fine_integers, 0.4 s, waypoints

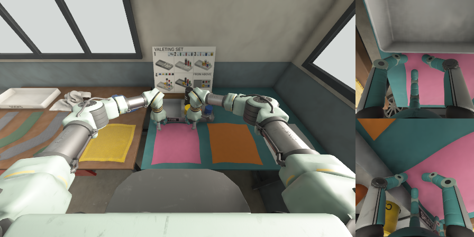R 577 -98 22, 0 1 -100, -52 85 1, 36, tips 0 -26 147, 22 13 147, -23 13 147. L 572 114 22, 0 0 -100, 51 -86 0, 36, tips 0 26 147, 22 -13 146, -22 -13 146. Base. Head 0 50. Camera 105 0 653, 64 0 -77, 0 -100 0
57703,-9807,2209,8492,-30227,-115,3588,0,-2606,14701,2225,1281,14650,-2255,1310,14672,57196,11395,2211,-30264,-8364,-28,3563,0,2605,14671,2205,-1319,14627,-2206,-1319,14627,0,0,0,-11,8714

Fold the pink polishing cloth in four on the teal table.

57798,-9851,1505,8498,-30239,-114,3593,0,-2619,14705,2262,1266,14660,-2212,1347,14684,57294,11376,1507,-30263,-8360,-30,3572,0,2686,14619,2230,-1346,14638,-2230,-1346,14638,-7,-4,0,-21,8713
